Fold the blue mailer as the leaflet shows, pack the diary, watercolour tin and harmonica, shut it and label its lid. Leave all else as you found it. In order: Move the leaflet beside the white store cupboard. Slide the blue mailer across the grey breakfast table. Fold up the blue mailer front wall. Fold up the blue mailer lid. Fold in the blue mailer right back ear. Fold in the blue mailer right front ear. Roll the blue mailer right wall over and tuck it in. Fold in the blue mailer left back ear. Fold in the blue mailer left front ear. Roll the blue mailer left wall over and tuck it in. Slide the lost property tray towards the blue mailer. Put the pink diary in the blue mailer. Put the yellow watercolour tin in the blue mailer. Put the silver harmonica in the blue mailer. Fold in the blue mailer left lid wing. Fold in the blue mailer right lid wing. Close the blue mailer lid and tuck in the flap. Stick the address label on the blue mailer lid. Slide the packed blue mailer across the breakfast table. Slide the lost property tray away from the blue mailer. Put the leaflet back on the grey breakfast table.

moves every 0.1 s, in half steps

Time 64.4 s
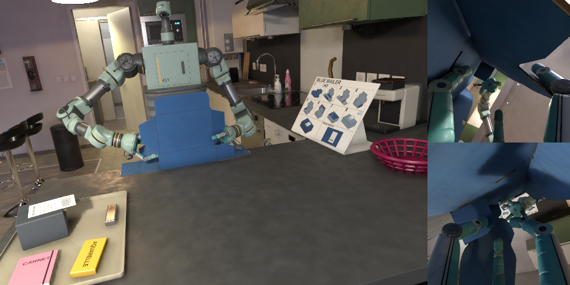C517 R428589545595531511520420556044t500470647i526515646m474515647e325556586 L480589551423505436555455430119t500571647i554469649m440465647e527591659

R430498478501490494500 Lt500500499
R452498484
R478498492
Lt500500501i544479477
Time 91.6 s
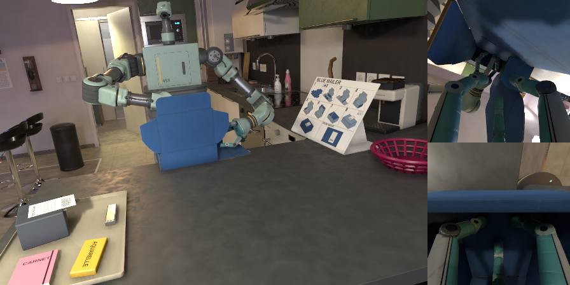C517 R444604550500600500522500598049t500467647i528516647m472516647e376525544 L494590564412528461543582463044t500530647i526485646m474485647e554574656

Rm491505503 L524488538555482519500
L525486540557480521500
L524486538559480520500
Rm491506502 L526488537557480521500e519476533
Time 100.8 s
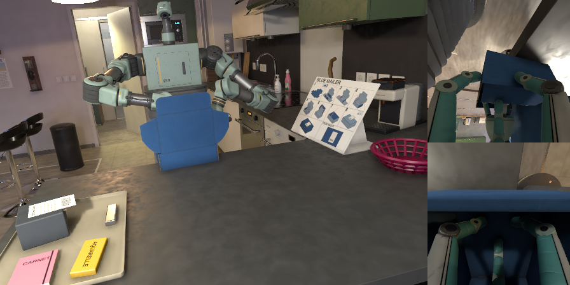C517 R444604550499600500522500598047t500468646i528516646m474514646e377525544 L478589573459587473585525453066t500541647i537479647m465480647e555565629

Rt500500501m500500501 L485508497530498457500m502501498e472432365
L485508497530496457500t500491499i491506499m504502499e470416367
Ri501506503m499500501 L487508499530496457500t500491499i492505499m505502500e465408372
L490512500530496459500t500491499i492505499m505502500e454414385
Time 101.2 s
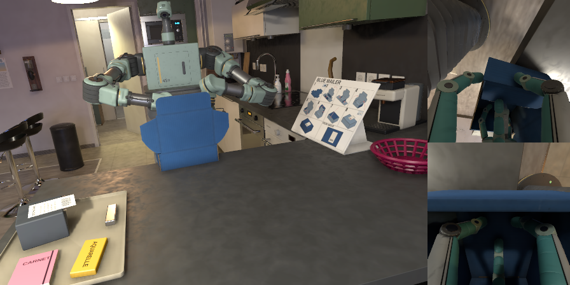C517 R444604550499600500522500598046t500468647i528517646m474515646e377525544 L477591573484598489590509458059t500538646i533481646m468482646e550552606

Rm498501501 L491520504526492466500t500491498i491506498m506502499e457434413
L493526508519490474500t500489498i490507498m508503499e465456442
Rm497501501 L496536511513500485500t500488497i490507497m509504498e479476470
L500544512507516492500t500489498i490507498m509504498e494494491
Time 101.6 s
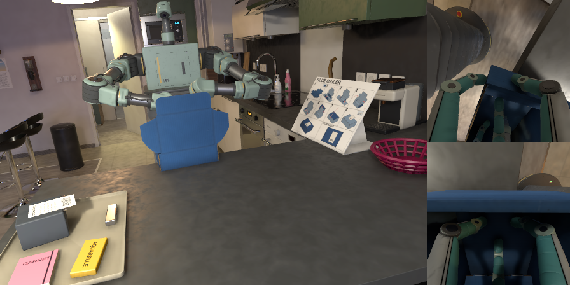C517 R444604550499600500522500598046t500468647i527517647m474515646e377525544 L477596575500600499592500462047t500533645i527485644m473485645e544542593

Rt500499500i502505502m497502501 L504540511504532497500t500487497i490508497m509505497
L504530511500542500500i490508497m508504498
Rt500499500i503505502m496503501 L504516509500550502500t500488497i491509497m509505498
L504508509500552502500t500490498i495509498m505502499
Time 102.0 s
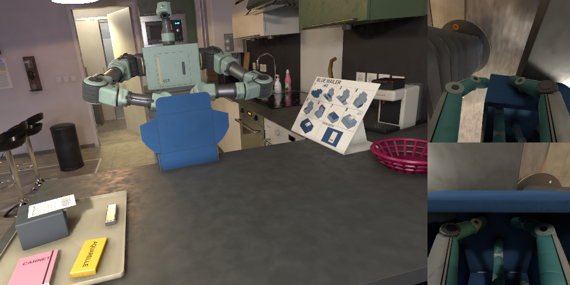C517 R444604550499600500522500598047t500468646i527517646m474515646e377525544 L478600577500600500580499441036t500529645i520485643m478489644e545541594

Rm495503502 L505506505500548502500t500494499i502507500m499499501
L506504499500542502500t500497500i504506501m496496502
Rt500498501i504505503m495504502 L507504482t500499500i504503501m495495502
Rm494504502 L508502468i500496501m501499501
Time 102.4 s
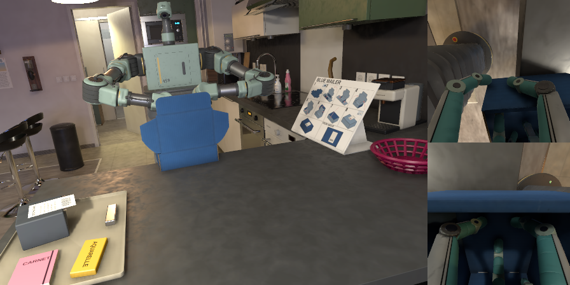C517 R444604550499600500522500598047t500468646i527517646m474515646e377525544 L480600576500600500566500425039t500525644i524490645m473485646e547538594

L503502467500502500500t500501501m502500500
Rm494505502 Lt500502502i500497501
Ri505505503 L496500489i502498501m501501500
Rm495505502 Lt500503501m500501500
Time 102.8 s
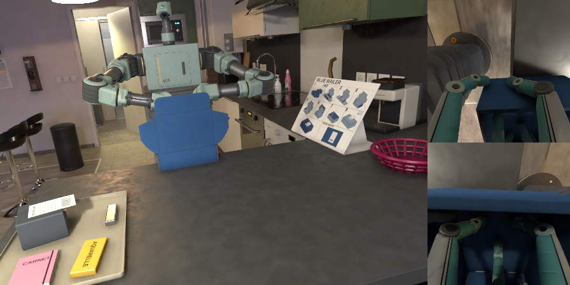C517 R444604549500600500522500598048t500467647i526516646m472515646e377525544 L481600573501600500567500426040t500525645i524486646m474483646e547537594

Ri506505503
R498498500500500500500m496505502 L495500495t500503501
Rt500501500
R498500500t500501500i507505503
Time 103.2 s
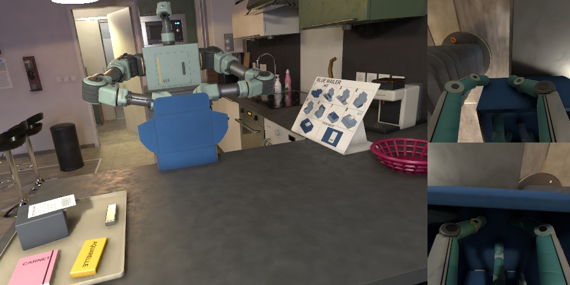C517 R444603549500600500522500598052t500467647i528518648m470519648e377524544 L481600572500600500567500425042t500528646i525486646m473483646e547537593

Ri505504501
Ri505503501m499501501
R497502505m499500500
R498498502i504502500m500499500
Ri503501500
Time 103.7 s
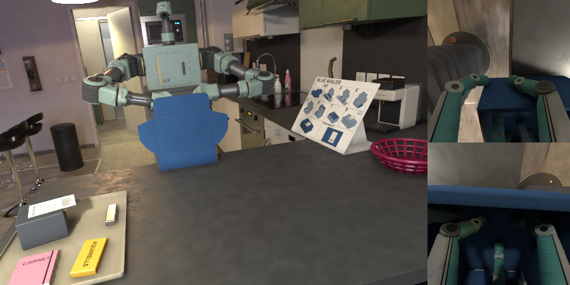C517 R444603549500600500522500598053t500467647i530519648m469519648e377524544 L481600572500600500566500425043t500528646i525486646m473484646e547537593

Rm501499500
Ri501499499m502499499
Rt500495500i505502499m496502499 L498500502500498500500t500495499i495503499m506504499
Rt500486500i511505499m489506499 L498502500500494500500t500485494i482510492m520512492
Rt500479499i515509499m482510499 L500504498500488500500t500482493i479512490m523514490
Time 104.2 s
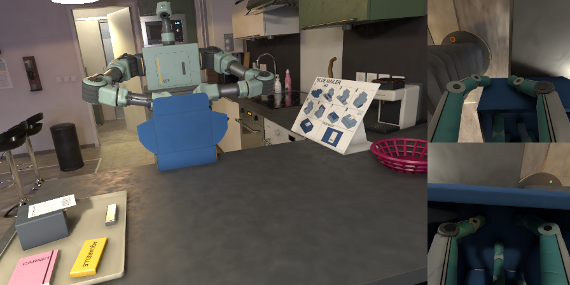C517 R444603549500600500522500598064t500462647i536521647m466520647e377524544 L481601572500600500567500426033t500525645i520489644m477486645e547538594

Rt500475499i519511499m479512499 L500506498500486500500t500483493i481510490m522513489
Rt500474500i521512500m477513500 L502504500500488500500t500485494i484507492m522514489
Rt500480500i519511500m481511500 L502504500500492500500t500485494i484504493m523516488
Rt500487500 L502504500500494500500t500486493i484503492m523518486
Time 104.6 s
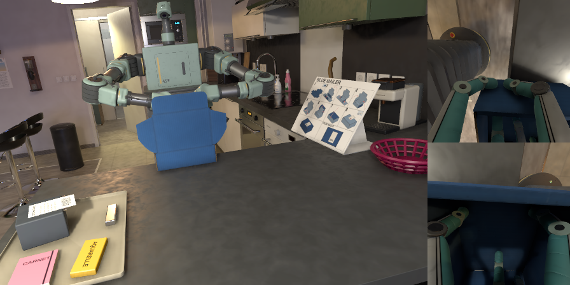C517 R444603549500600500522500598123t500430647i560535647m440535647e377524544 L481601571500600500573500431022t500518643i514497641m480484645e547539594

L502504502t500486493i484502492m524520485
Rt500497500 L504506501t500486493i483502492m524521485
Rt500498499m499500500 Lt500485493i482502491m525522484
L505506503t500485492i481502490m526523482
